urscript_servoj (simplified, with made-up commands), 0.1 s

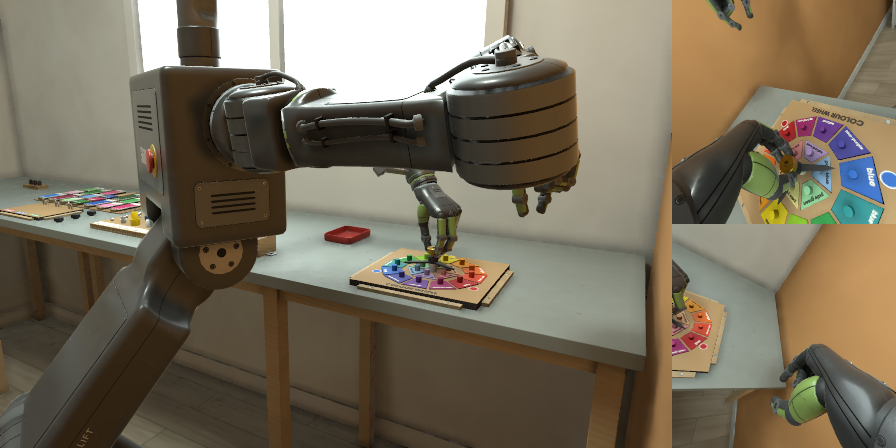R joints 98 80 -83 128 72 -76 50, 427 -309 222, 1 0 -100, 100 0 1, 13, tips 15 27 124, 15 67 125, 7 44 74, -10 40 66, -22 39 60. L joints 81 24 -91 79 106 -54 -42, 507 -1 68, 1 0 -100, -3 100 0, 19, tips 15 -29 124, 24 -64 125, 5 -63 125, -10 -42 56, -22 -42 51. Torso joints 387. Base. Camera -198 -805 372, 48 84 -23, 87 -50 0
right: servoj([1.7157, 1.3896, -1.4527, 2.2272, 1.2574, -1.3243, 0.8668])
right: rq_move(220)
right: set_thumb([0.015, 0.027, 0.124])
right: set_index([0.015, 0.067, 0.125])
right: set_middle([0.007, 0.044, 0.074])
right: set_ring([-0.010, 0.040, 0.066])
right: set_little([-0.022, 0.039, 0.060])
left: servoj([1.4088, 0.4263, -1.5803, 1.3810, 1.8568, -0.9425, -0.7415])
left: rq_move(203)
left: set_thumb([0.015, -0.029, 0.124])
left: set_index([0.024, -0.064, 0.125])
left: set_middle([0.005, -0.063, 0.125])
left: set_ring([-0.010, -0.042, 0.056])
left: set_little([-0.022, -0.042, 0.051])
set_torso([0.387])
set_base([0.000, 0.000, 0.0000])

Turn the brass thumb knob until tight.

right: servoj([1.7117, 1.3921, -1.4560, 2.2289, 1.2532, -1.3190, 0.8678])
right: rq_move(221)
right: set_index([0.015, 0.066, 0.125])
right: set_little([-0.021, 0.038, 0.059])
left: servoj([1.3583, 0.2878, -1.4717, 1.1128, 1.9884, -1.2643, -1.2502])
left: rq_move(244)
left: set_thumb([0.018, -0.053, 0.116])
left: set_index([0.022, -0.053, 0.122])
left: set_middle([0.006, -0.052, 0.120])
left: set_ring([-0.010, -0.042, 0.057])
left: set_little([-0.021, -0.041, 0.052])
set_torso([0.388])
set_base([0.000, 0.000, -0.0001])
